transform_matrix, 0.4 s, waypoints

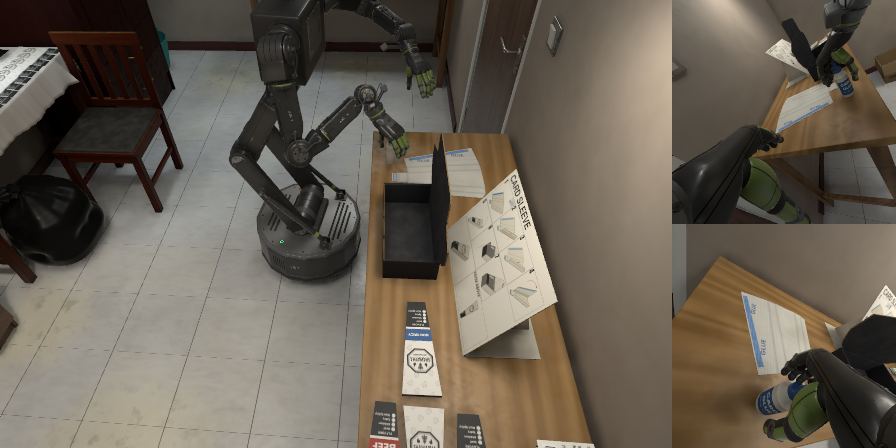R 410 -162 861, 0 1 -100, 95 -31 0, 66, tips 15 6 125, 21 87 125, 4 87 125, -12 87 122, -28 90 109. L 456 139 914, 14 -20 -97, -59 77 -24, 96, tips 15 12 123, 21 -106 124, 4 -106 125, -13 -107 122, -28 -104 102. Base. Camera 553 -1472 1901, -18 65 -74, 97 23 -3
right matrix: 0.308 0.951 0.001 0.410 0.951 -0.308 0.009 -0.162 0.008 -0.002 -1.000 0.861; gripper: 0.066; thumb: 0.015 0.006 0.125; index: 0.021 0.087 0.125; middle: 0.004 0.087 0.125; ring: -0.012 0.087 0.122; little: -0.028 0.090 0.109
left matrix: -0.794 -0.592 0.138 0.456 -0.608 0.769 -0.196 0.139 0.010 -0.240 -0.971 0.914; gripper: 0.096; thumb: 0.015 0.012 0.123; index: 0.021 -0.106 0.124; middle: 0.004 -0.106 0.125; ring: -0.013 -0.107 0.122; little: -0.028 -0.104 0.102
base: 0.000 0.000 0.000

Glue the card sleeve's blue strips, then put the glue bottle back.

right matrix: 0.309 0.949 0.066 0.410 0.930 -0.316 0.189 -0.163 0.201 0.003 -0.980 0.864; thumb: 0.015 0.006 0.124; index: 0.021 0.088 0.125; ring: -0.013 0.088 0.122
left matrix: -0.794 -0.592 0.137 0.456 -0.608 0.769 -0.197 0.139 0.011 -0.240 -0.971 0.914
